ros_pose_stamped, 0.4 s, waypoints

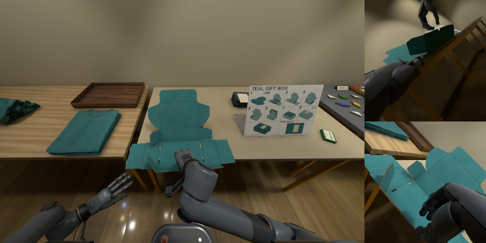R 364 2 873, 12 0 -99, 94 32 12, 20, tips 17 29 123, 25 65 124, 6 67 124, -15 69 121. L 301 296 697, 44 -44 -78, -54 57 -62, 27, tips 58 -103 74, 33 -140 100, 6 -153 101, -22 -144 97. Base. Head 0 45. Camera 131 0 1380, 71 0 -71, 0 -100 0
right_pose: {position: {x: 0.3643, y: 0.0017, z: 0.8734}, orientation: {x: 0.582, y: 0.811, z: 0.036, w: 0.049}}
right_gripper: {position: 0.0204}
right_thumb: {thumb_x: 0.0171, thumb_y: 0.0288, thumb_z: 0.1228}
right_index: {index_x: 0.0251, index_y: 0.0646, index_z: 0.1237}
right_middle: {middle_x: 0.0056, middle_y: 0.0668, middle_z: 0.1240}
right_ring: {ring_x: -0.0145, ring_y: 0.0686, ring_z: 0.1213}
left_pose: {position: {x: 0.3014, y: 0.2961, z: 0.6969}, orientation: {x: -0.354, y: 0.875, z: -0.304, w: 0.129}}
left_gripper: {position: 0.0266}
left_thumb: {thumb_x: 0.0583, thumb_y: -0.1033, thumb_z: 0.0738}
left_index: {index_x: 0.0329, index_y: -0.1397, index_z: 0.1005}
left_middle: {middle_x: 0.0056, middle_y: -0.1531, middle_z: 0.1012}
left_ring: {ring_x: -0.0218, ring_y: -0.1440, ring_z: 0.0973}
base: {forward: 0.0000, left: 0.0000, turn_left: 0.000}
head: {pan: -0.001, tilt: 0.786}

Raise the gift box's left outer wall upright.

right_pose: {position: {x: 0.3637, y: 0.0110, z: 0.8419}, orientation: {x: 0.614, y: 0.775, z: 0.094, w: 0.117}}
right_gripper: {position: 0.0176}
right_thumb: {thumb_x: 0.0167, thumb_y: 0.0277, thumb_z: 0.1235}
right_index: {index_x: 0.0252, index_y: 0.0667, index_z: 0.1250}
right_middle: {middle_x: 0.0056, middle_y: 0.0656, middle_z: 0.1246}
right_ring: {ring_x: -0.0145, ring_y: 0.0656, ring_z: 0.1213}
left_pose: {position: {x: 0.3359, y: 0.2971, z: 0.6823}, orientation: {x: -0.383, y: 0.853, z: -0.323, w: 0.150}}
left_gripper: {position: 0.0262}
left_thumb: {thumb_x: 0.0576, thumb_y: -0.1038, thumb_z: 0.0735}
left_index: {index_x: 0.0329, index_y: -0.1425, index_z: 0.0966}
left_middle: {middle_x: 0.0056, middle_y: -0.1532, middle_z: 0.1011}
left_ring: {ring_x: -0.0215, ring_y: -0.1441, ring_z: 0.0971}
